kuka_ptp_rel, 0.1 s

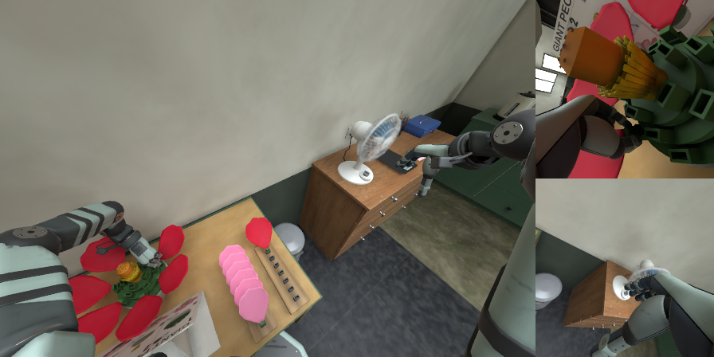R joints 161 -16 -55 114 -55 -20 -4, 454 -330 521, 0 0 -100, 100 0 0, 81, tips 13 -10 103, 18 89 104, 3 90 105, -11 90 102. L joints 91 56 42 62 58 -59 142, 379 430 130, 17 -13 -98, 63 77 0, 6, tips 14 -28 104, 13 -55 106, 6 -38 53, -8 -36 47. Torso joints 839. Base. Camera 136 5 825, 71 2 -71, 3 -100 0

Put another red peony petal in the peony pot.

R: PTP_REL {A1 0.03, A2 0.01, A3 -0.03, A4 0.05, A5 -0.01, A6 0.00, A7 -0.05}
L: PTP_REL {A1 0.56, A2 0.38, A3 -0.05, A4 0.60, A5 0.38, A6 0.30, A7 -0.07}
L: GRIP(10.8)
L: SET_thumb({thumb_x -0.1, thumb_y 4.5, thumb_z 0.0})
L: SET_index({index_x 0.0, index_y -4.8, index_z -0.1})
